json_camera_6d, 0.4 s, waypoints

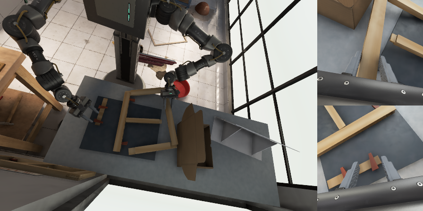R -380 62 845, 41 58 71, -39 81 -44, 52. L 66 10 989, -5 91 42, -96 7 -26, 41. Base. Camera 1803, 21 -38 -90
{"right": {"position": [-0.380, 0.062, 0.845], "rotation": [0.827, 0.096, -0.554, -0.390, 0.808, -0.441], "gripper": 0.052}, "left": {"position": [0.066, 0.010, 0.989], "rotation": [0.269, 0.414, -0.870, -0.962, 0.070, -0.264], "gripper": 0.041}, "base": [0.000, 0.000, 0.000]}

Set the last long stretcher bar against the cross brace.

{"right": {"position": [-0.322, 0.041, 0.858], "rotation": [0.648, 0.318, -0.693, -0.717, 0.561, -0.413], "gripper": 0.070}, "left": {"position": [0.055, 0.018, 1.013], "rotation": [0.273, 0.387, -0.881, -0.961, 0.069, -0.268], "gripper": 0.030}, "base": [0.000, 0.000, 0.000]}
